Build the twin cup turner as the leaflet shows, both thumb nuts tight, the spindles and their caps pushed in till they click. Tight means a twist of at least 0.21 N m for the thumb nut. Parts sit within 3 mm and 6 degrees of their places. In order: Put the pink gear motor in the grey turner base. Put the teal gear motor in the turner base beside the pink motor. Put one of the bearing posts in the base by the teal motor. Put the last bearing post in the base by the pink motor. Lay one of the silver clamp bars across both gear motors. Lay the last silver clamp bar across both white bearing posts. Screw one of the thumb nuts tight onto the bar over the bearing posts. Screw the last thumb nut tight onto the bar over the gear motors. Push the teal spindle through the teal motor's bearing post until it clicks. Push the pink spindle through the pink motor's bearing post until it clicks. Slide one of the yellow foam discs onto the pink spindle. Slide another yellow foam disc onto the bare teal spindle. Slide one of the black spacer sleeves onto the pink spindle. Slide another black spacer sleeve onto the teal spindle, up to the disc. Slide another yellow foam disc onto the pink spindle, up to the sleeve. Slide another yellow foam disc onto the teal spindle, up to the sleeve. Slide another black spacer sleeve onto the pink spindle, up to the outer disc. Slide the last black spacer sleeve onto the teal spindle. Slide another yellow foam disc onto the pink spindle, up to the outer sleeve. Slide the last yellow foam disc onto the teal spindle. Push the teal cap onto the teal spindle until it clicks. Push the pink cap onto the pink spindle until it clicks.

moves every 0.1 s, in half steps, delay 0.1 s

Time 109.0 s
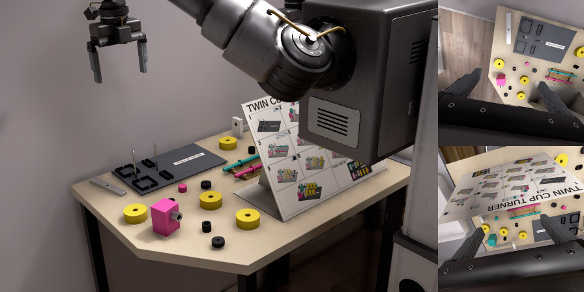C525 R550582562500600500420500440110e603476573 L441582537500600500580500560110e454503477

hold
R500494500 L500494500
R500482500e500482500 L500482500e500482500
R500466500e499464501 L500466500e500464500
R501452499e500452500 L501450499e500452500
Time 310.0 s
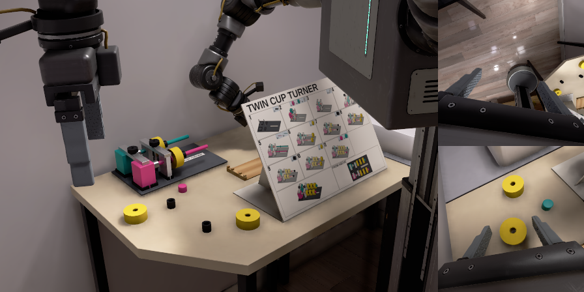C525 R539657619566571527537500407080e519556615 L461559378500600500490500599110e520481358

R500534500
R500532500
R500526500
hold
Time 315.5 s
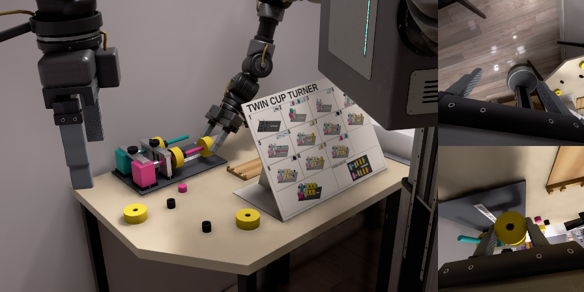C525 R487653582443571457560500420054e546547629 L462559378500600500489500599110e520481357

hold
hold
R500500497
R497500495500500500506
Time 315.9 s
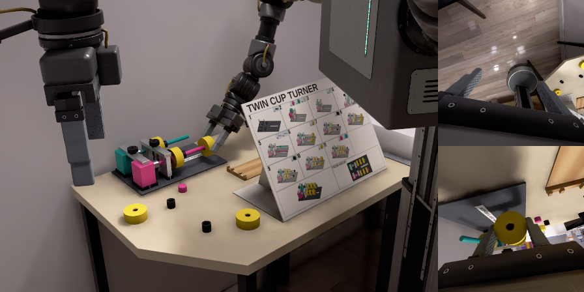C525 R488653583443571458560500420055e547546629 L461559378500600500490500599110e520481358

R481500485
R462500470
R444500458
R439500455e452516483
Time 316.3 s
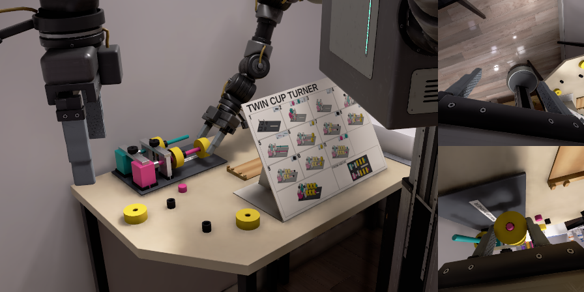C525 R482653578443571457560500420056e543549628 L462559378500600500490500599110e520481358

R448498462e458510485
R467498474e473508489
R486500489
hold
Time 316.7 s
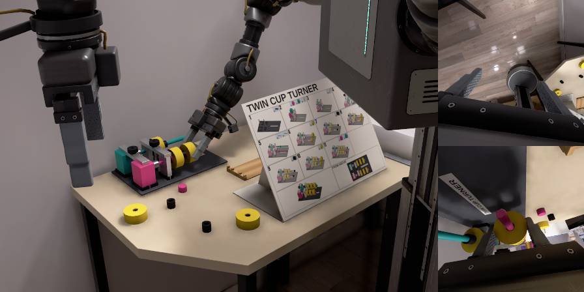C525 R474653572444571457560500420056e537550626 L461559378500600500490500599110e520481358

hold
hold
hold
R500500500500500500512
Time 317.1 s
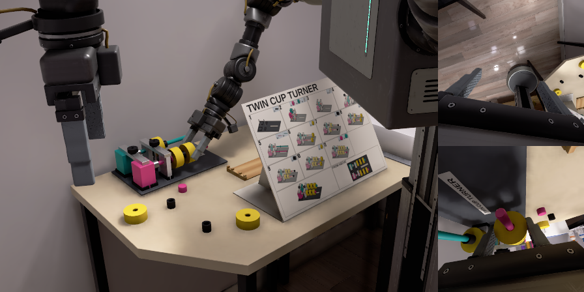C525 R474653572443571457560500420056e537550626 L461559378500600500490500599110e520481358

hold
hold
hold
hold
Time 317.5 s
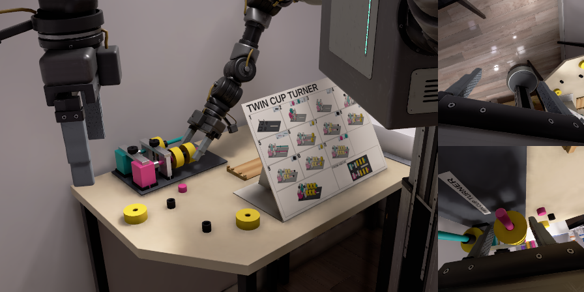C525 R474653573443571457560500420068e537550626 L462559378500600500490500599110e520481358

hold
R508482503501500498512
R520466513504502495500
R551464532511506483500
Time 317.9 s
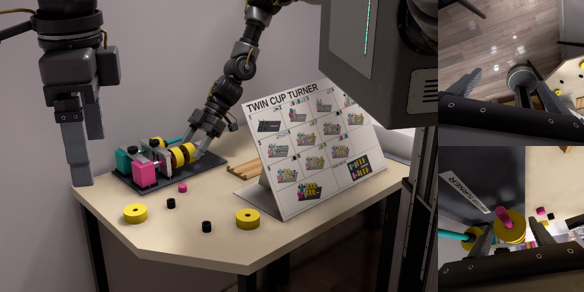C525 R475650574444572458559500420072e540548627 L461559378500600500490500599110e520481358

R583476550519512469500
R607492564528516458500
R621504572532518449500
R630512574530520445500
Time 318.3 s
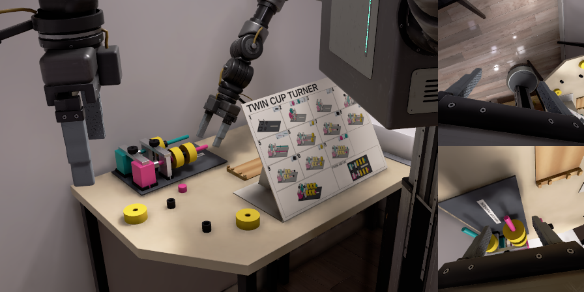C525 R495648585462590477551499414080e552538631 L462559378500600500490500599110e520481358

R630512574529520444500
R632512575528520441500
R634512575527520440500
R633510574525520439500
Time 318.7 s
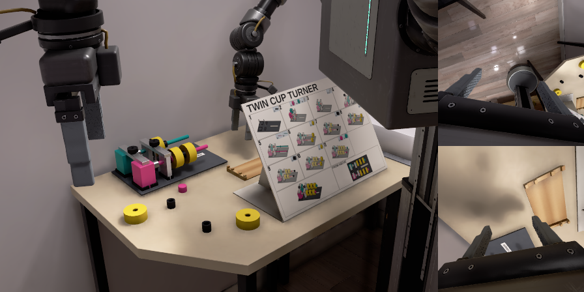C525 R521650600498600498538499407080e555536632 L462559378500600500490500599110e520481358

R635510571524520437500
R633508571521520438500
R634508569518520438500
R632508568515520438500
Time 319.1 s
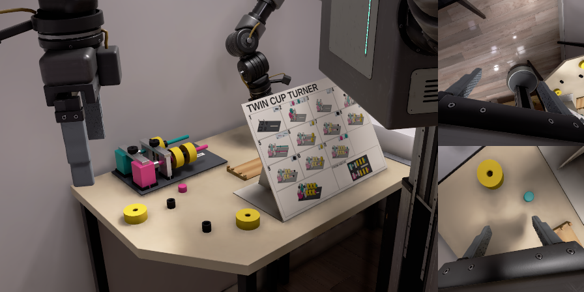C525 R548651614539592509524499403080e550539631 L461559378500600500490500599110e520481358

R627508562514520440500e451540485
R600512548511516450500e446542481
R564516532507510468500
R533512516504504482500
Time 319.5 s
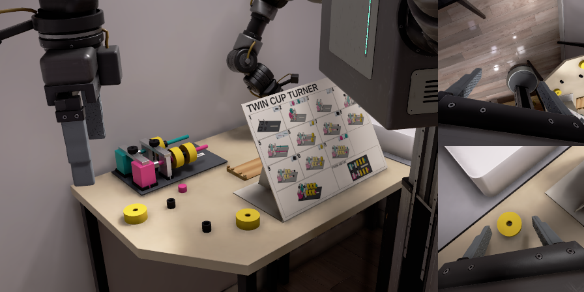C525 R568654624568573509513500401080e541547628 L461559378500600500490500599110e520481358

hold
hold
hold
R500502500
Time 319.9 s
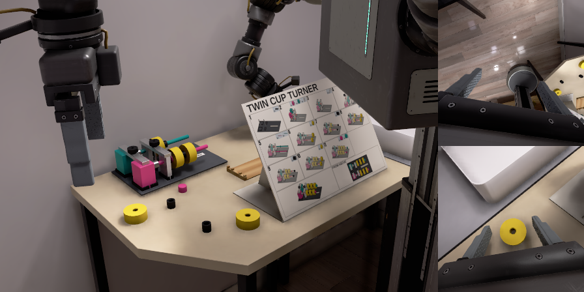C525 R570654625570571509513500401080e540548627 L462559378500600500490500599110e520481358

R500508500
R502520501
R502530501
R502536501
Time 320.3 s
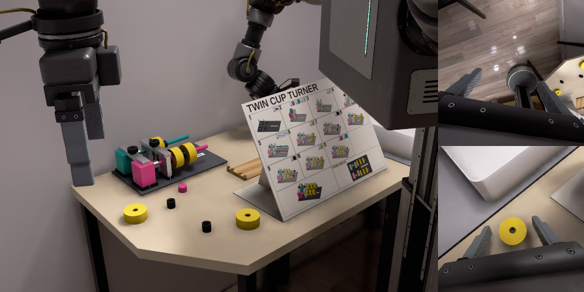C525 R570658625570571509513500401080e538551626 L461559378500600500490500599110e520481358

R500534500
R500528500
R500520500
hold
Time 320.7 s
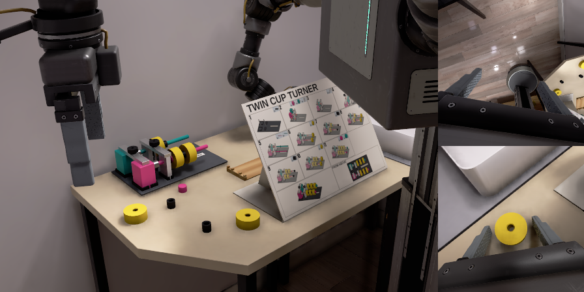C525 R570664625570571509513500401080e535556624 L461559378500600500490500599110e520481358

hold
hold
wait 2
R500500500500502500468
hold
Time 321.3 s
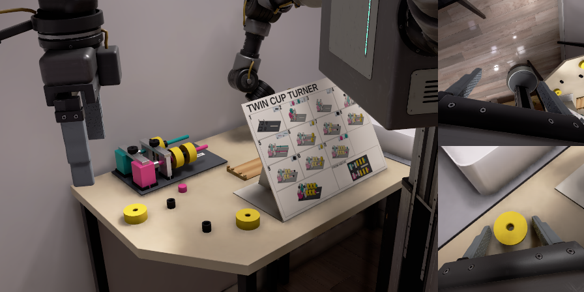C525 R570664625570571509513500401080e535556624 L461559378500600500490500599110e520481358

hold
hold
hold
hold
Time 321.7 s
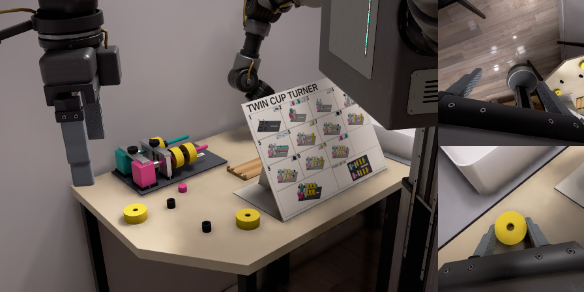C525 R570664625570571508512500401051e535556624 L462559378500600500490500599110e520481358

hold
hold
R494486498500498503496
R482472496499494507500
R449468493499484524500
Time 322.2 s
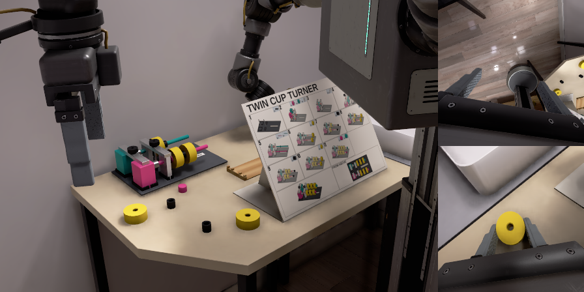C525 R569663625569572509513500401048e537553625 L461559378500600500490500599110e520481358

R413474491498476542496
R386484487496468558500
R370490484493464563496
R362492481491464567506
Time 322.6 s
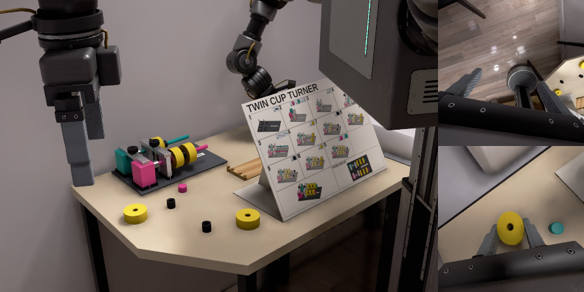C525 R551658623542589518530505405045e547542630 L461559378500600500490500599110e520481358

R359494479487466569506
R359492476483468568506
R360490474478470567506
R360488471475470567506
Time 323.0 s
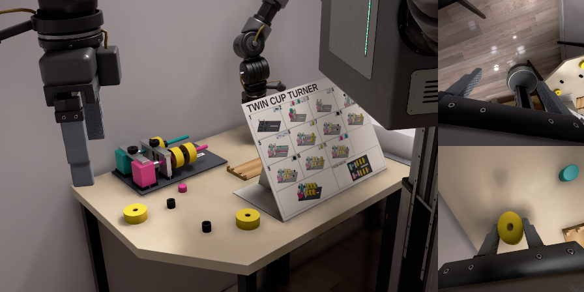C525 R523656619494599513547514413042e557536632 L462559378500600500490500599110e520481358

R360486471473470567506
R361484470469472565506
R365484468466474560500
R376488467466478552506
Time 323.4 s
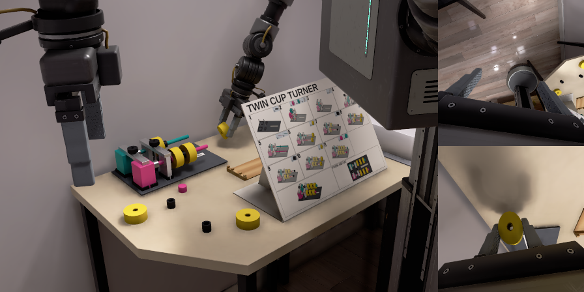C525 R495654613452587489555521419041e555538632 L462559378500600500490500599110e520481358

R398494468469482542500
R433502473482488526506
R465506480
R487504490498498503500
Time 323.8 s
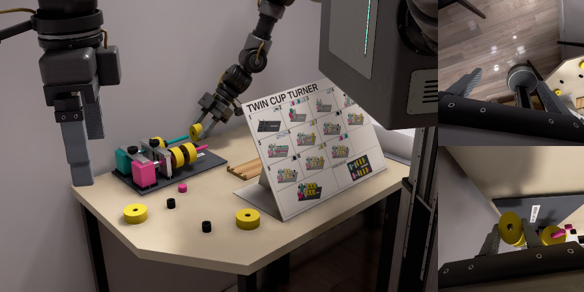C525 R477653607435570470559521422040e547546630 L461559378500600500490500599110e520481358

R498502496499500502506
hold
hold
hold
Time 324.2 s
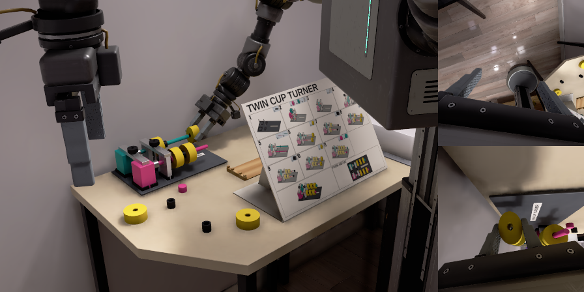C525 R476653606434569470559521422039e546547629 L462559378500600500490500599110e520481358

R495502496
R492500491500500500506
R489500489
R489500491
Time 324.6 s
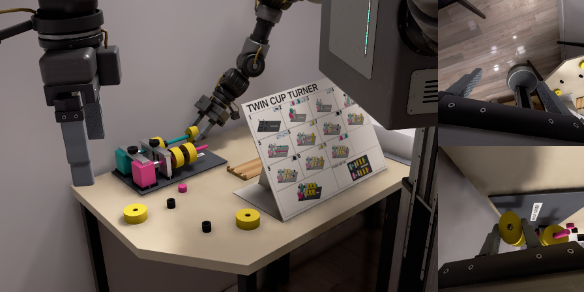C525 R475653605434569469559521422039e545547629 L462559378500600500490500599110e520481358

R489500491
R486500489
R483500486
R481500485 L498502496
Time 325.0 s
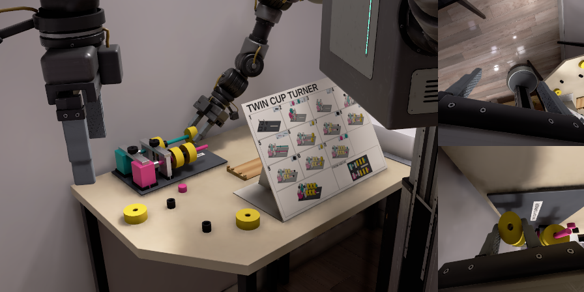C525 R475653605435570470558521422041e545547629 L462559379500600500490500599110e520481358

R481498485499498502506
R481500485499498502506
R483500486499498502506
R487502490500500500506
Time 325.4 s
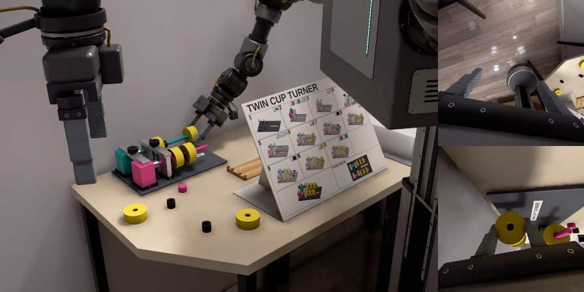C525 R473653603434569469559521422051e544548628 L462559378500600500490500599110e520481357

R498500499500500500506
R502500501500500500506 L500498503
hold
R503500502500500500506
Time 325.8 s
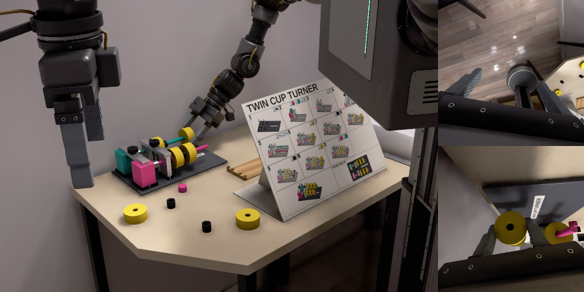C525 R472653603435569469559521422055e544548628 L462559378500600500489500599110e520481358

hold
L500502497
R497500498e491498498
R481500485
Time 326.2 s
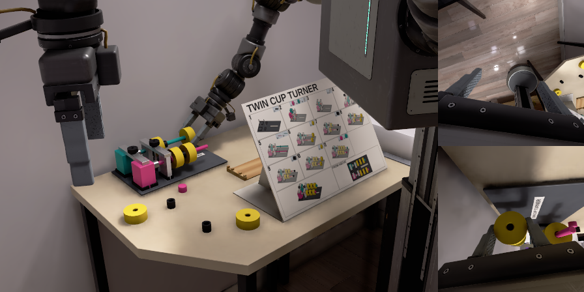C525 R472653603435569469559521422056e544548628 L461559378500600500490500599110e520481358

R462500470
R445502460498500499506
R441500456
R448500459
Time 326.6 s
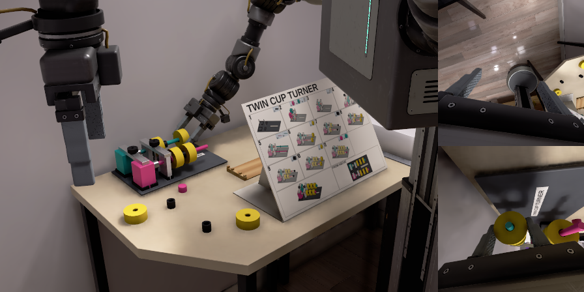C525 R464653597435569469559521422056e538550626 L462559378500600500490500599110e520481358

R467500474
R484500488
hold
hold
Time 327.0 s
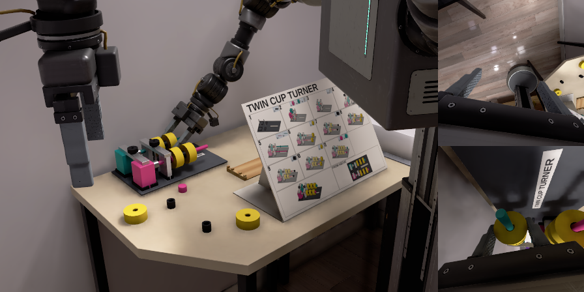C525 R459653593435569469559521422057e535551625 L461559378500600500490500599110e520481358

hold
hold
hold
hold
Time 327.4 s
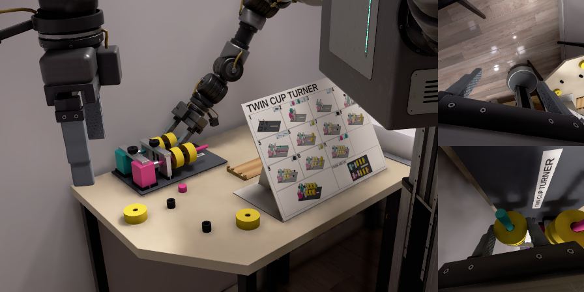C525 R459653593435569469559521422057e535551625 L462559378500600500490500599110e520481358

R498500499500500500511
hold
hold
hold
hold
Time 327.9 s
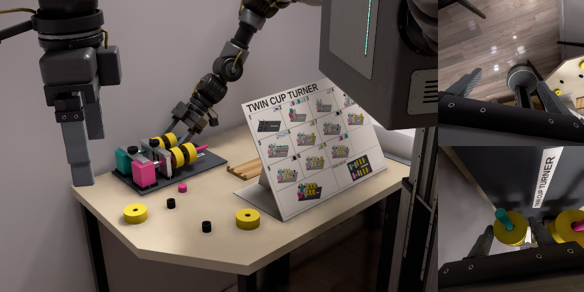C525 R458653592435569469559521422068e535551625 L461559378500600500490500599110e520481358

hold
hold
hold
R507480498 L500500500
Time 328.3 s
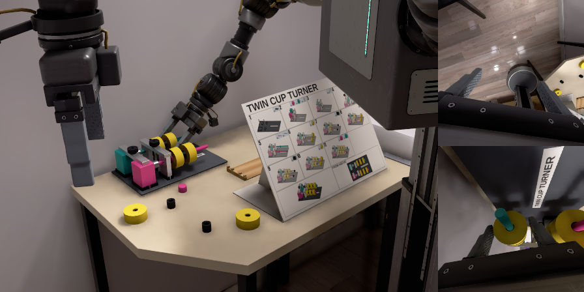C525 R458653592435569469559521422068e535551625 L462559378500600500490500599110e520481358

R515458494500498500500
R521432473498492499500
R528420445498486496500
R523424412496480492500
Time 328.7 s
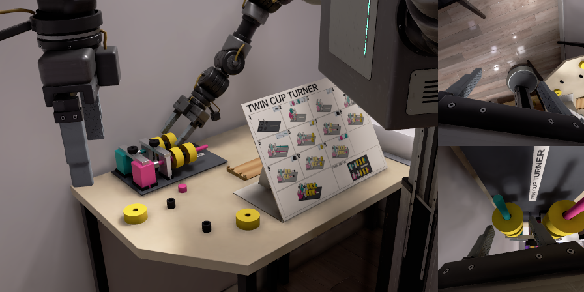C525 R461644589436569467562520424068e542544629 L461559378500600500490500599110e520481358

R518442390495476491500
R512466372495474491500e469498491
R507488368495476491500e444508481
R504506366495476491500
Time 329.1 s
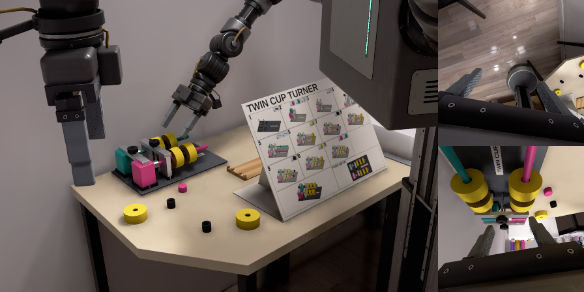C525 R465634567446572455574514434068e537543627 L462559378500600500490500599110e520481358

R502520367496474489500
R500536373496474489500
R498550379496476489500
R496568388497476490500e407548430
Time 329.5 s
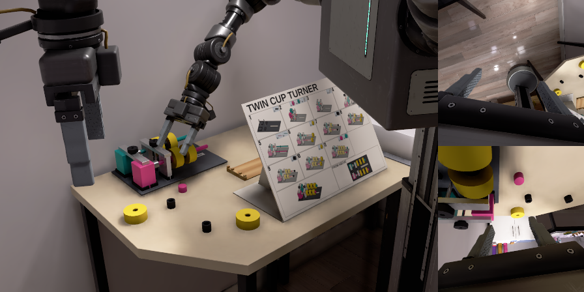C525 R465639541460574445585506447068e520550618 L462559378500600500490500599110e520481358

R495576402497478490500
R496574428498482493500
R496560456498488496500
R499534482
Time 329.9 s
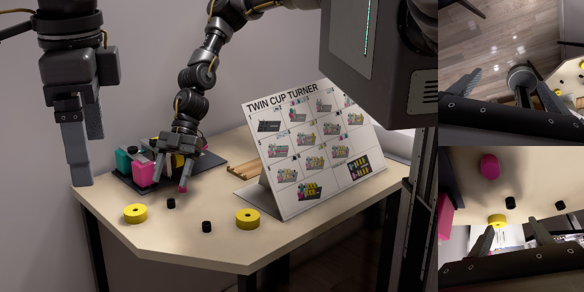C525 R464654523473575439592500460068e507560605 L461560378500600500490500599110e520481358

hold
R502500501500500500500
hold
hold
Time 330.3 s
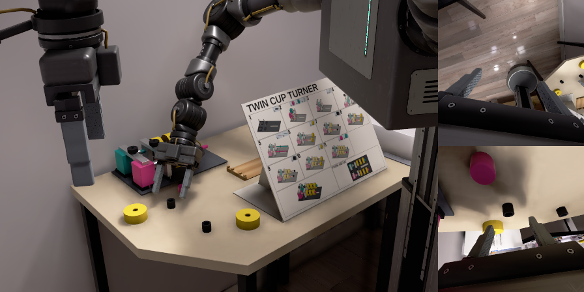C525 R464656522474574438592500461068e506561604 L462559378500600500490500599110e520481358

R500510500500500500476
R500520500
R502530501
R502530501
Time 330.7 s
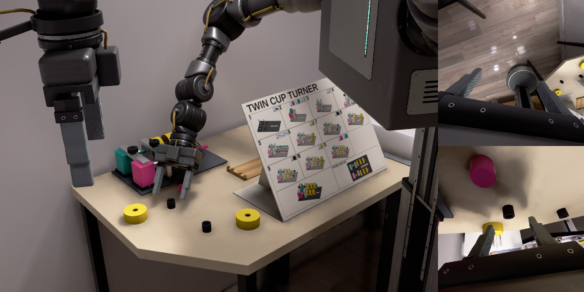C525 R464659522474574438592500461053e506564603 L461559378500600500490500599110e520481358

R500526500
R500520500
R500512500
hold
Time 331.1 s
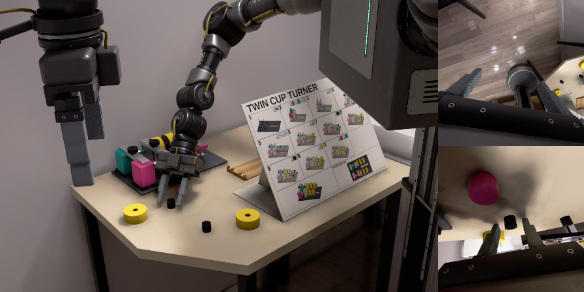C525 R464664522474574438592500462044e506567601 L461559378500600500490500599110e520481358

hold
hold
R500500500500500500460
R500500500500500500460
R500500500500500500460
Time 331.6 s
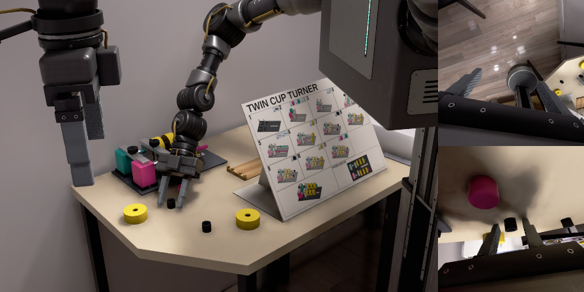C525 R464664522474574438592500461041e506567601 L461559378500600500490500599110e520481358

R500500500500500500466
hold
hold
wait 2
R503482500502498504500
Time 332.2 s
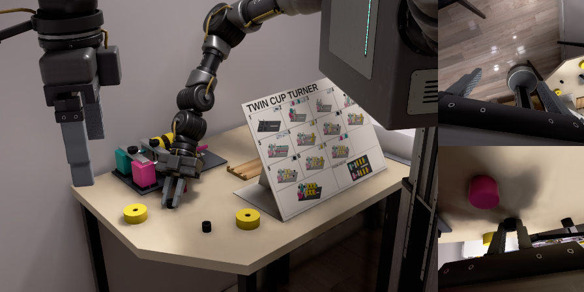C525 R464664522474574438592500461020e506567601 L461559378500600500490500599110e520481358

R506462502504492508500e500470516
R514442508509478525500e508456529
R523436516513464538500
R534440532519452550500
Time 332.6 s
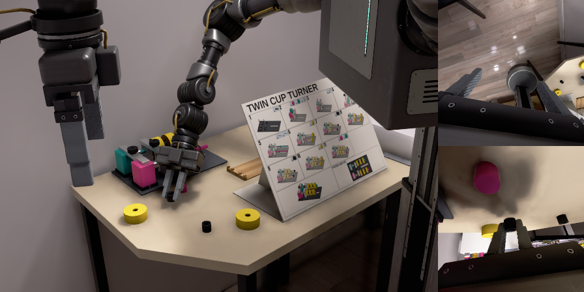C525 R466656523472574439595512471020e508559606 L461559378500600500490500599110e520481358

R541452545522448556500
R544464557526448558500
R545476563527448557500
R541484568530448556500
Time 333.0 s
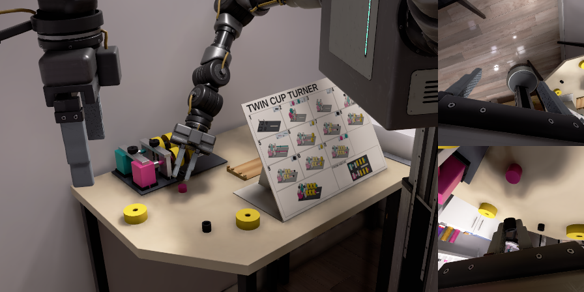C525 R474647532465572440586549509020e519553617 L461559378500600500490500599110e520481358

R543490569531450557500
R541494570532450556500
R539498574535450556500
R536500577538450555500
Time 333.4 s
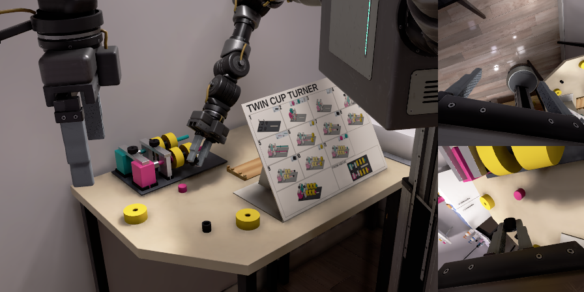C525 R482645546458570442552571548020e533549625 L461559378500600500490500599110e520481358

R536504577539452554500
R533506574541452552500e560486521
R532508576543452552500
R530510579546452551500
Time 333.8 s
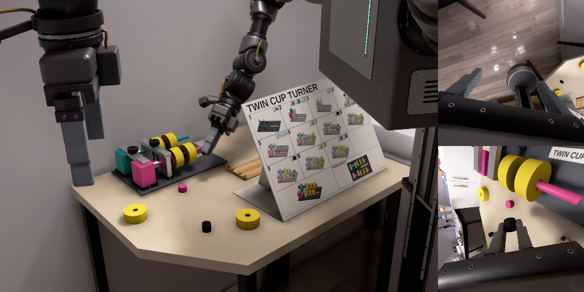C525 R489646562451569446504563577020e545546629 L461559378500600500490500599110e520481358

R525514581547454550500
R521516580549454548500
R515520578548454545500
R501522567545458540500
